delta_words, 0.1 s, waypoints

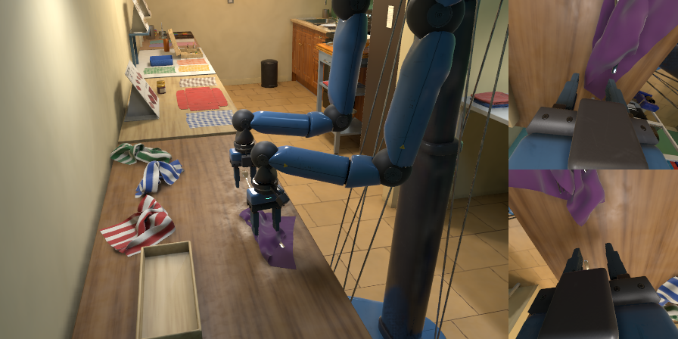R -44 657 1308, 0 100 0, -98 0 -20, 45. L 20 658 1023, 0 100 0, 95 0 32, 52. Base. Camera 1540, -1 42 91, 100 2 0

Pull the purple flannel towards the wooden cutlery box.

R right 0 open 1 L right 5 away 11 ccw 8 B501500500
